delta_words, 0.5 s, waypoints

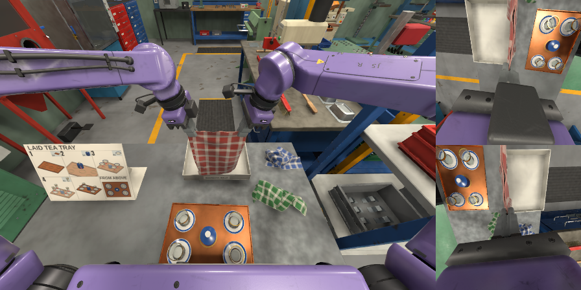R 78 327 330, -24 96 12, -14 -15 98, 3. L -82 327 329, 21 97 12, -12 15 -98, 3. Base. Head 0 50. Camera 1542, 0 77 64, 100 0 0

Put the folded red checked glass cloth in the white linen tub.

R left 2 down 69 away 184 tipaway 17 open 2 L left 2 down 69 away 183 tipaway 17 close 3 B500500500
